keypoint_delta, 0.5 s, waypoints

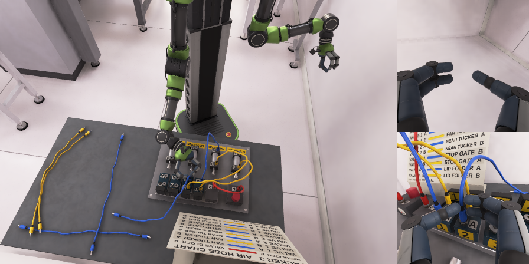R -16 972 334, 24 9 -97, -97 0 -24, 7, tips 0 -12 127, 12 10 130, -12 13 130. L 704 828 869, 19 47 -86, 2 87 48, 31, tips 0 24 129, 12 -24 130, -12 -24 130. Base. Camera 1073, 2 86 51, 100 -2 0

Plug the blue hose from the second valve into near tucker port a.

R500498501520502505477501495t500489503i500512500m500509501 L500500501500505501500497497t500500500i500500500m500500500 B500500500
